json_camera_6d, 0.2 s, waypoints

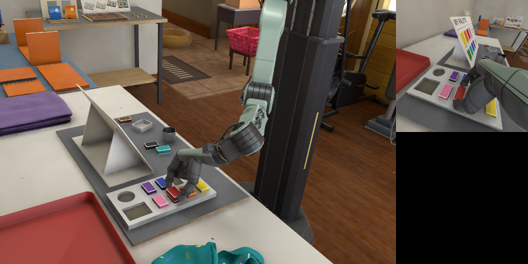R -64 161 1040, -45 88 17, -56 -42 71, 25, tips 20 26 149, 20 85 150, 8 54 76, -14 51 67. Base. Camera 689, 6 -88 -47
{"arm": {"position": [-0.064, 0.161, 1.040], "rotation": [-0.694, -0.228, -0.682, -0.560, -0.424, 0.712], "gripper": 0.025, "thumb": [0.020, 0.026, 0.149], "index": [0.020, 0.085, 0.150], "middle": [0.008, 0.054, 0.076], "ring": [-0.014, 0.051, 0.067]}, "base": [0.000, 0.000, 0.000]}

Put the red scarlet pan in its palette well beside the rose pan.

{"arm": {"position": [-0.064, 0.166, 1.042], "rotation": [-0.694, -0.228, -0.683, -0.560, -0.424, 0.712], "gripper": 0.010, "thumb": [0.021, 0.038, 0.147], "index": [0.021, 0.073, 0.148], "middle": [0.008, 0.054, 0.075], "ring": [-0.014, 0.051, 0.068]}, "base": [0.000, 0.000, 0.000]}
